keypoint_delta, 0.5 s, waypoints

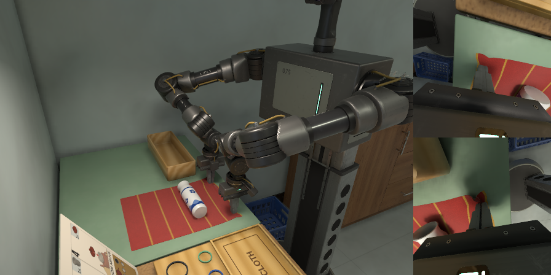R 22 710 1019, 1 100 0, 91 -1 41, 2. L 106 710 831, 0 100 0, -91 0 -41, 0. Camera 723, 0 44 90, 100 -1 0

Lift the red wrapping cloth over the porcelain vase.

R494502497495500499504500502 L494502497496500497504500501
